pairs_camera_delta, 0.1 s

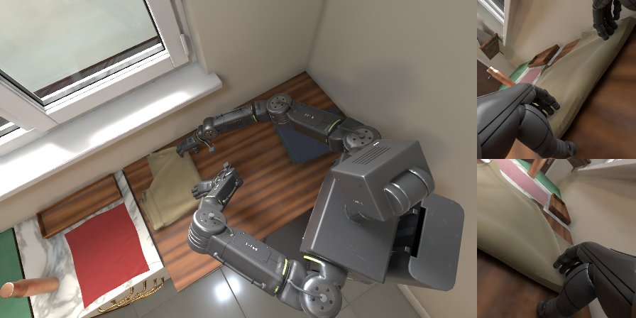R -226 -24 1151, -14 41 90, -96 18 -23, 54, tips 13 6 104, 18 72 105, 3 72 105, -10 73 102, -24 75 92. L -146 136 1084, -14 39 91, 99 -2 17, 52, tips 12 -7 104, 18 -72 105, 3 -72 105, -11 -72 102, -23 -74 92. Base. Camera 1068, -5 -37 -93

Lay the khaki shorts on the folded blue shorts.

R: position x=+0 y=+3 z=+4 rotation rx=+0.1 ry=-0.1 rz=+0.1 grip=-1 thumb thumb_x=+0 thumb_y=-1 thumb_z=+0 index index_x=+0 index_y=+1 index_z=+0 middle middle_x=+0 middle_y=+0 middle_z=+0 ring ring_x=+0 ring_y=+1 ring_z=+0 little little_x=+0 little_y=+0 little_z=+0 | L: position x=+0 y=+1 z=+2 grip=+1 thumb thumb_x=+0 thumb_y=+0 thumb_z=+0 index index_x=+0 index_y=+1 index_z=+0 middle middle_x=+0 middle_y=+0 middle_z=+0 ring ring_x=+0 ring_y=+0 ring_z=+0 little little_x=+0 little_y=+1 little_z=+0 | base forward=+0 left=+0 turn_left=+0.0
